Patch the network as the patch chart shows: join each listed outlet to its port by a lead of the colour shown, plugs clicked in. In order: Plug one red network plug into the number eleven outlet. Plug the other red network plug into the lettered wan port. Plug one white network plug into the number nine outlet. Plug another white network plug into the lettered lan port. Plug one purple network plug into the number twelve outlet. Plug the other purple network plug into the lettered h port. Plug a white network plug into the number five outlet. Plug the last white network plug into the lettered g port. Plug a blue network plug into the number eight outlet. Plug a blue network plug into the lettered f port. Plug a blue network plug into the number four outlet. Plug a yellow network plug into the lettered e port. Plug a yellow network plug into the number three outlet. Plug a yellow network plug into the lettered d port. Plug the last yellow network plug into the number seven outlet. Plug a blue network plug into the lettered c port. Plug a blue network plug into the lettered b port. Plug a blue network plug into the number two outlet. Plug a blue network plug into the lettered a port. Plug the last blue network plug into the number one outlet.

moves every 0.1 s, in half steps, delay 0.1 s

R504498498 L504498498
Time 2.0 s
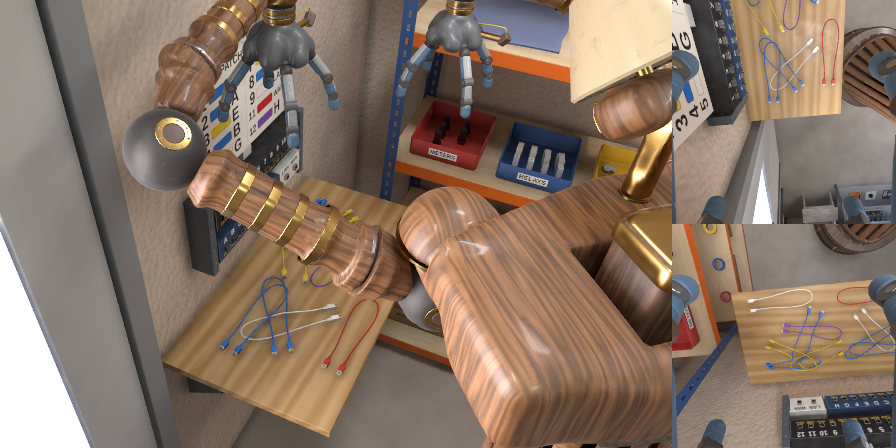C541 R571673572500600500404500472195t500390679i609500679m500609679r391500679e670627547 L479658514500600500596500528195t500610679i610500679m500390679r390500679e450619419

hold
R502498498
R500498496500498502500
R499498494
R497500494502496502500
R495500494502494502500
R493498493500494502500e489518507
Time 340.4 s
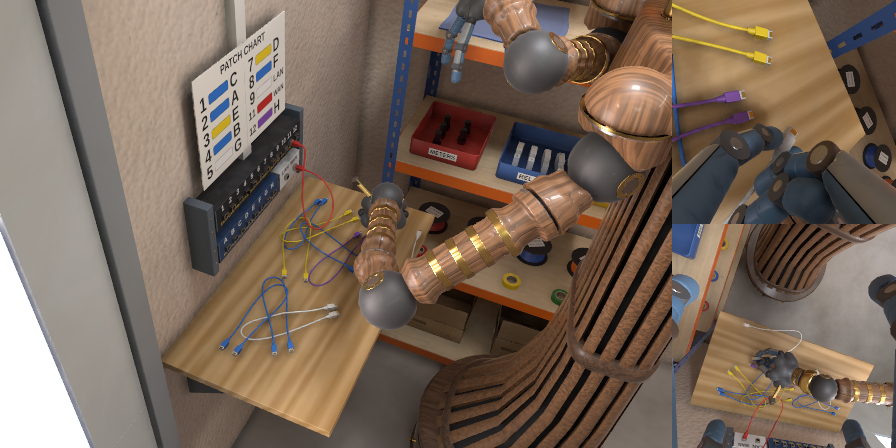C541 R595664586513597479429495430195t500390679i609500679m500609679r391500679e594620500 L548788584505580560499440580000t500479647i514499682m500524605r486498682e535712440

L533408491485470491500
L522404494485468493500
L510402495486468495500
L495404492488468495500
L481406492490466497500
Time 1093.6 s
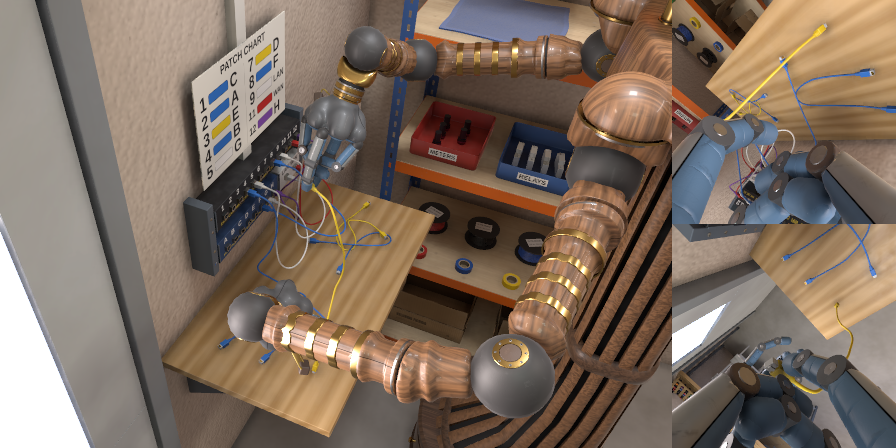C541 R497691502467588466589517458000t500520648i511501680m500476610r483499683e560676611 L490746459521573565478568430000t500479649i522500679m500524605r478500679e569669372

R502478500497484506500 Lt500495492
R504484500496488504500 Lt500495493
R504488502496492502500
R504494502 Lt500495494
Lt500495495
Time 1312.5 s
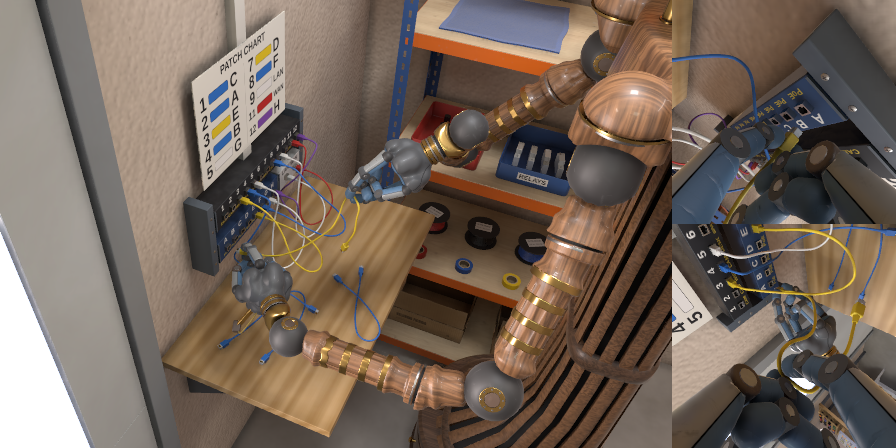C541 R520712517418556486528518406000t500521646i509501679m500476604r489501679e597738606 L459758514460507591409502459000t500479649i514501681m500524605r488500681e586744415

Rt500505496 L505500536
Rt500505496 L509500535
L511498535502500500500
Rt500505491 L513498533
Rt500505492 L515500531
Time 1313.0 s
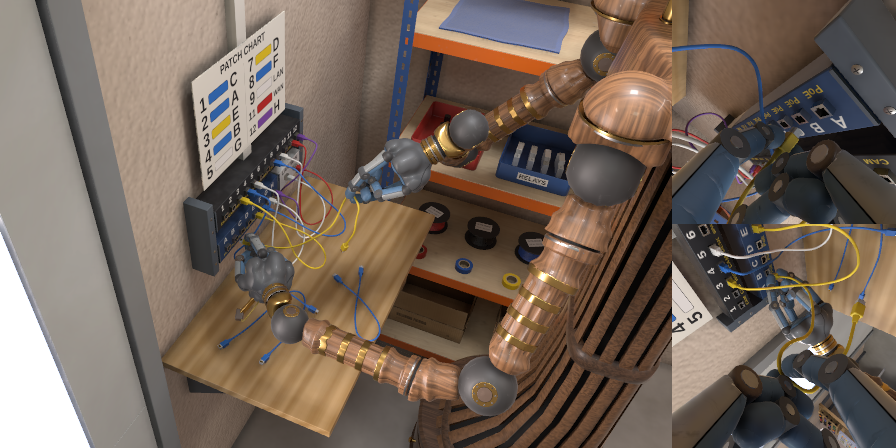C541 R520712517418556486528518406000t500521649i509501679m500476605r489501679e597738606 L460758523460506591408503460000t500479649i514501681m500524604r488500681e585745419

Rt500505492 L515500531
L515498531
L515498531
Rt500505494 L515498529
Rt500505495 L512498527
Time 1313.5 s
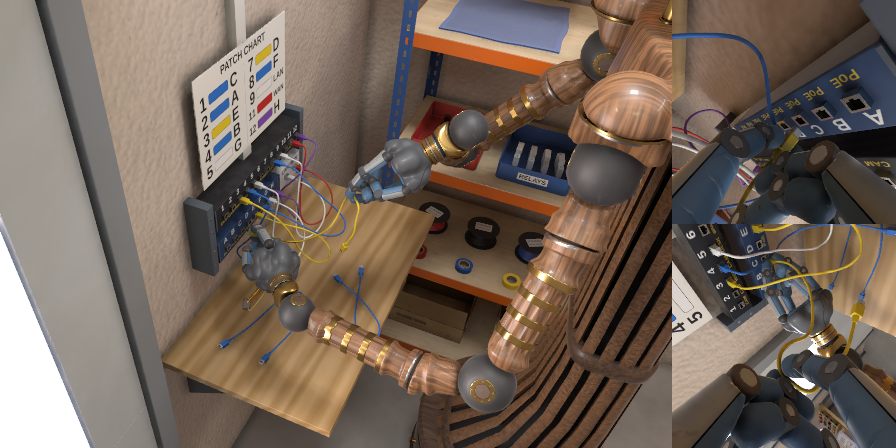C541 R520712517418556486528518406000t500521646i509501679m500476604r489501679e597738606 L463759531460506591408503460000t500479649i514501681m500524605r488500681e585746421

Rt500505496 L512498525
L512498521
L510498517
Rt500505491 L507498513
Rt500505492 L507498511
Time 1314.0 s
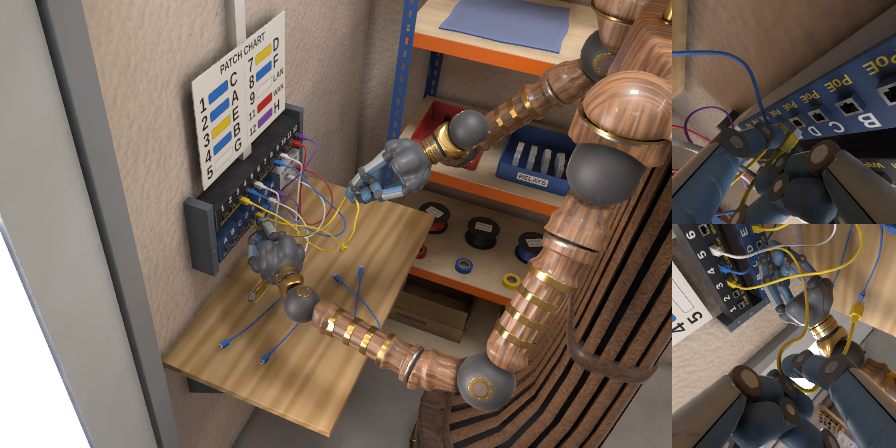C541 R520712517418556486528518406000t500521648i509501679m500476605r489501679e597738606 L466759538460506591409503460000t500479649i514501681m500524604r488500681e585747422

Rt500505492
hold
Rt500505494
Rt500505495
hold
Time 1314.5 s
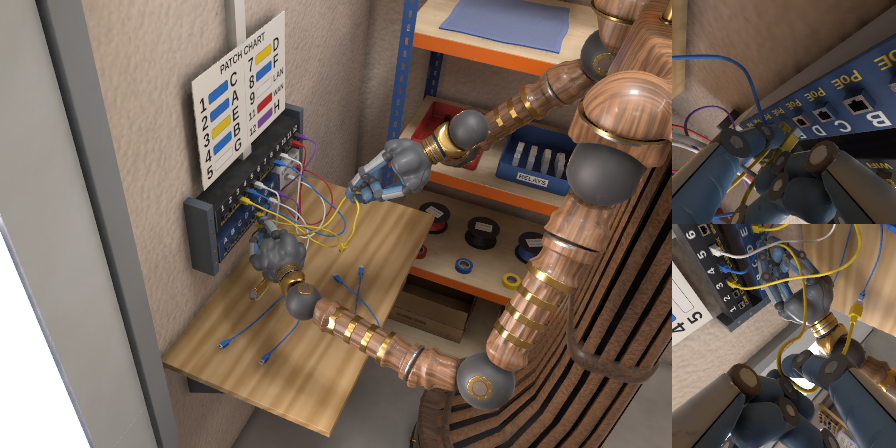C541 R520712517418556486528518406000t500521646i509501679m500476604r489501679e597738606 L466759539460506591408503460000t500479649i514501681m500524605r488500681e585747423

Rt500505496 L500498502500496500500
L498498504502492498500
L498498504502492498500
Rt500505492 L498498504500494500500
hold
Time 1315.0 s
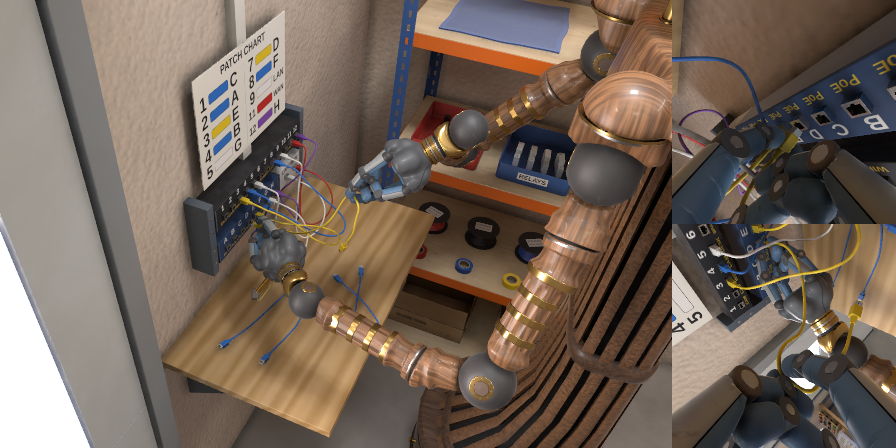C541 R520712517418556486528518406000t500521648i509501679m500476605r489501679e597738606 L465759539456506589411504455000t500479649i514501681m500524604r488500681e586748423

Rt500505492 L502498502
hold
hold
Rt500505494
Rt500505495 L502496502500500498500
Rt500505496 L502494502499502490500
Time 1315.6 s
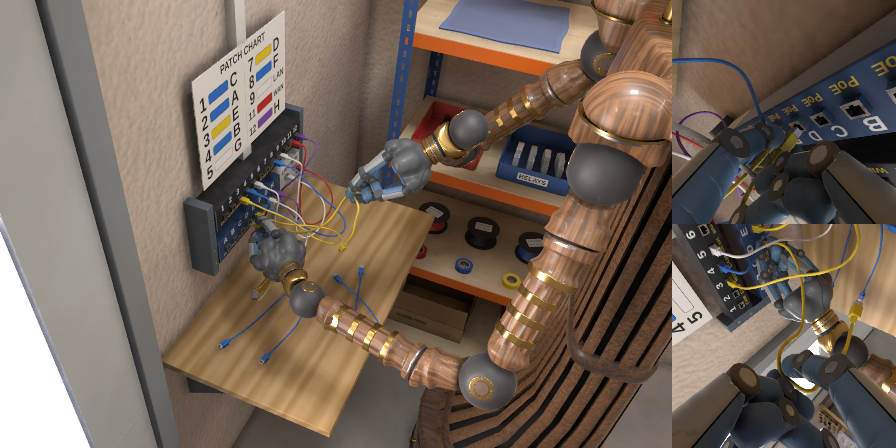C541 R520712517418556486528518406000t500521647i509501679m500475604r489501679e597738606 L465759539455506589411504455000t500479649i514501681m500524605r488500681e586748423

Rt500505496 L500494502497502484500
L500494502496502482500e465470471
Rt500505491 L498494502497500486500
Rt500505493
Rt500505492 L502496502t500495495i496499497r503500498
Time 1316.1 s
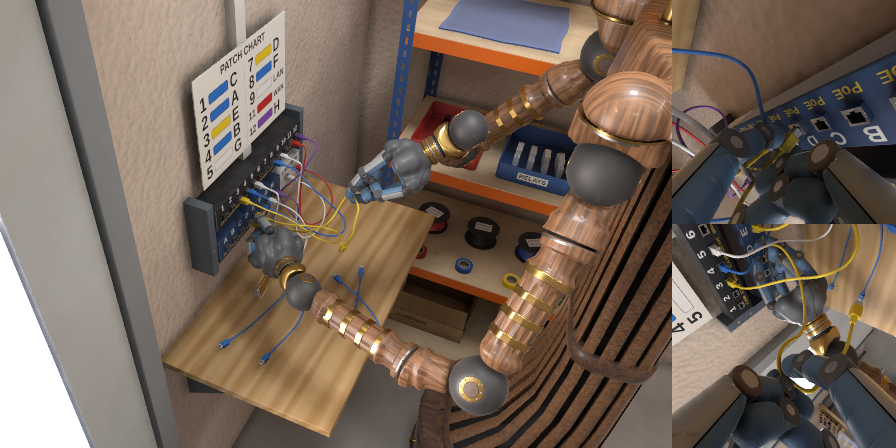C541 R520712517418556486528518406000t500521647i509501679m500476605r489501679e597738606 L464758539457514589412515455000t500479649i514501681m500525604r488500681e580741416

Rt500505493 L502496502500500500500t500495494i494499496r504500497
Rt500505493 Lt500495491i493499495
Rt500505494 L502496504500500502500t500495492i489499493r507501495
Rt500505495 L502496504500500504500t500495492i486499492r510501494
Rt500505496 L504498504501500508500t500495493i485499492r513502493
